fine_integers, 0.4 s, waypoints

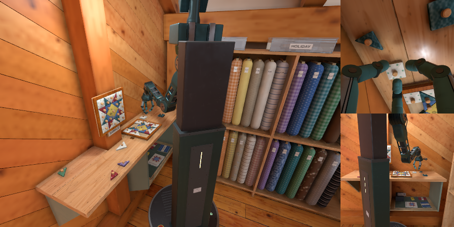R 553 166 69, 2 5 -100, -100 -7 -2, 34, tips 0 -25 152, 22 13 152, -22 13 152. Base. Camera -746 324 635, 87 -25 -42, -27 -96 1
55253,16556,6898,-22635,21052,360,3374,0,-2527,15215,2178,1258,15219,-2172,1254,15216,0,0,0

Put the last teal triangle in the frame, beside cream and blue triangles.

62664,16207,5731,-21569,21650,335,3402,0,-2535,15195,2196,1248,15214,-2103,1252,15206,5,-2,-3
